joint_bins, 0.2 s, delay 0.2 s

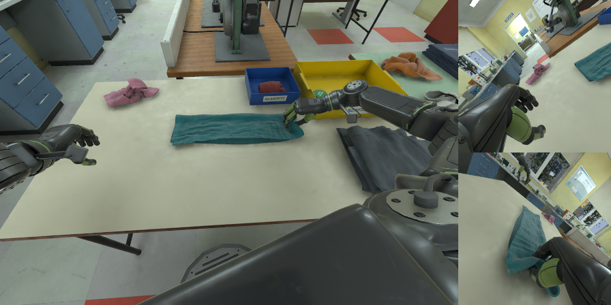R joints 49 76 -66 70 147 -62 -94, 455 -433 16, 16 28 -95, 47 82 33, 2, tips 16 43 122, 21 61 126, 4 60 125, -13 56 122, -27 58 109. L joints 81 65 -86 127 39 -60 65, 493 209 124, 25 -5 -97, -95 17 -26, 40, tips 15 -19 124, 21 -74 126, 4 -74 125, -13 -75 122, -27 -76 109. Torso joints 337. Base. Head -22 54. Camera 89 -28 516, 54 -22 -81, -37 -93 0

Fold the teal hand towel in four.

132 131 130 134 123 128 137 0 128 128 128 128 128 128 128 128 128 128 128 128 128 128 128 128 128 128 128 128 128 128 108 128 128 128 128 128 128 128 128 128 128 128 128 128 128 128 128 128 128 128 128 128
